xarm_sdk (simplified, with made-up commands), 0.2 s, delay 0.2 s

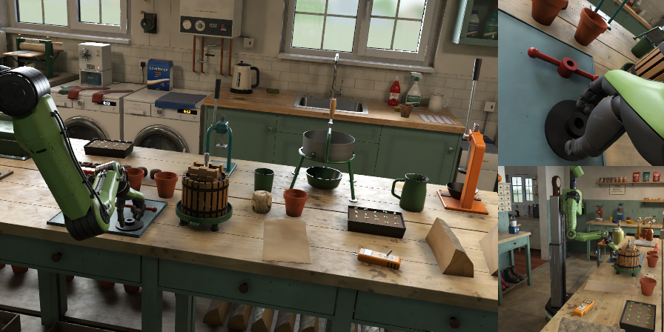R 476 -331 30, 0 0 -100, 85 -53 0, 52, tips 15 13 125, 23 80 125, 6 80 126, -10 40 66. Base. Camera -1048 -606 766, 94 -7 -33, -5 -100 7
arm.set_servo_cartesian([475.7, -330.7, 30.3, 179.8, -0.1, 58.3])
arm.set_gripper_position(458)
arm.move_thumb(14.8, 13.5, 124.7)
arm.move_index(23.4, 80.4, 125.3)
arm.move_middle(6.1, 80.1, 125.8)
arm.move_ring(-9.9, 40.0, 65.6)
base.move(0.0, 0.0, 0.0)

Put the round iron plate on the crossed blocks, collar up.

arm.set_servo_cartesian([475.8, -330.9, 28.5, 179.8, 0.0, 58.7])
arm.set_gripper_position(464)
arm.move_thumb(14.8, 13.5, 123.6)
arm.move_index(23.4, 80.5, 125.6)
arm.move_middle(6.1, 80.9, 124.7)
arm.move_ring(-9.9, 40.0, 65.5)
